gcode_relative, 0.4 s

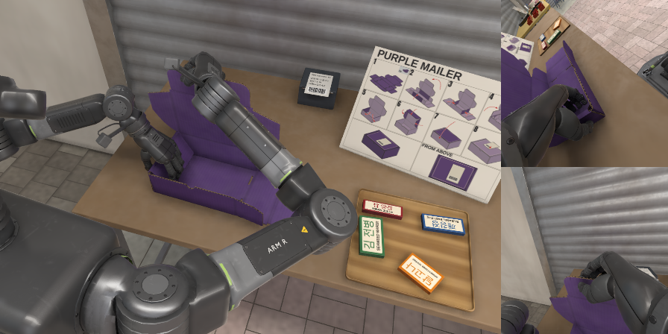R 576 9 1078, 26 73 -63, 94 -4 34, 0, tips 16 43 122, 21 54 125, 3 54 124, -12 52 122, -27 54 109. L 465 62 827, -1 13 -99, -2 99 13, 37, tips 16 -31 124, 21 -83 126, 4 -83 125, -13 -81 122, -27 -83 109. Base. Camera -135 -420 1651, 64 23 -74, 35 -94 1

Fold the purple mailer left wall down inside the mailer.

T1 G91 G1 X0.0 Y-0.5 Z0.0 A0.0 B0.0 C0.0 S0.4
T2 G91 G1 X-0.2 Y-0.4 Z-1.1 A10.1 B0.1 C0.1 S14.9
T2 M100 (thumb) -0.6 -6.5 -2.2
T2 M100 (index) 0.0 5.2 -1.0
T2 M100 (middle) 0.0 4.9 -1.0
T2 M100 (ring) 0.1 3.2 0.0
T2 M100 (little) 0.0 2.3 0.0
